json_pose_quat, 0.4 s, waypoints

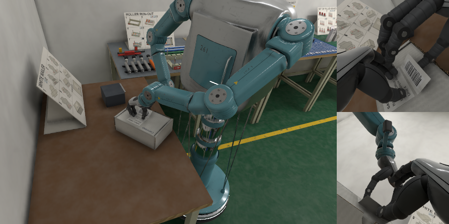R 297 -198 132, 86 29 -42, 40 14 91, 60, tips 15 9 124, 21 84 125, 4 85 125. L 345 -185 97, -10 -4 -99, -33 95 0, 33, tips 15 -22 125, 21 -71 125, 4 -69 124. Base. Camera 789 501 766, -53 -58 -62, -77 64 7
{"right": {"position": [0.297, -0.198, 0.132], "rotation": [0.314, 0.488, 0.688, 0.436], "gripper": 0.060, "thumb": [0.015, 0.009, 0.124], "index": [0.021, 0.084, 0.125], "middle": [0.004, 0.085, 0.125]}, "left": {"position": [0.345, -0.185, 0.097], "rotation": [0.053, 0.165, -0.985, 0.010], "gripper": 0.033, "thumb": [0.015, -0.022, 0.125], "index": [0.021, -0.071, 0.125], "middle": [0.004, -0.069, 0.124]}, "base": [0.000, 0.000, 0.000]}

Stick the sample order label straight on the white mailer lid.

{"right": {"position": [0.290, -0.200, 0.133]}, "left": {"position": [0.345, -0.182, 0.089], "rotation": [0.054, 0.165, -0.985, 0.008], "gripper": 0.035, "thumb": [0.015, -0.023, 0.125], "middle": [0.004, -0.074, 0.126]}}
